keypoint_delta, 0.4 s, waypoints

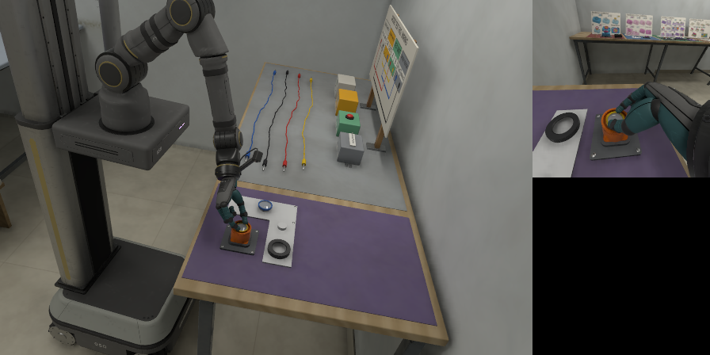R 19 646 695, 55 75 -36, -56 1 -83, 8, tips 13 25 105, 13 54 105, 6 37 57. Base. Camera 701, 7 58 81, 99 -13 0

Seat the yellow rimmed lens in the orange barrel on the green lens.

R500502500495499494504499508t500504499i500497499m500500501
